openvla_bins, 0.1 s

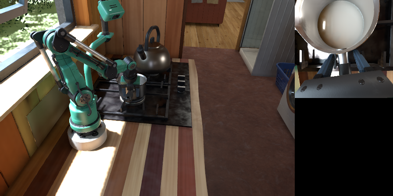R -71 -20 989, -2 63 78, 100 2 1, 46. Camera 1529, 1 -83 -56

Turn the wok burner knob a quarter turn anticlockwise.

128 127 127 128 128 128 153
